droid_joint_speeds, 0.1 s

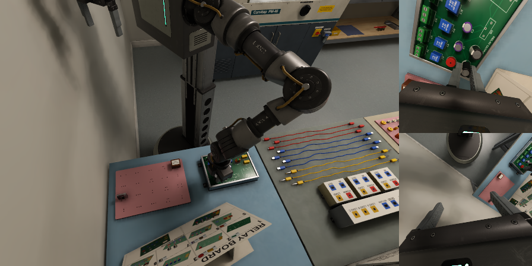R joints 161 -12 -126 107 -14 51 -156, 352 56 514, 0 0 -100, -34 94 0, 110. L joints 36 85 -84 111 -45 -20 94, 254 537 59, 1 1 -100, 23 97 1, 20. Torso joints 923. Camera 561 717 813, -43 -42 -80, -74 67 5

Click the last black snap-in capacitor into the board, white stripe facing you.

[0.00, 0.00, 0.00, 0.01, 0.00, 0.00, 0.00, 0.00, 0.04, 0.06, 0.04, 0.07, -0.08, 0.01, 0.04, 1.00, -0.001]
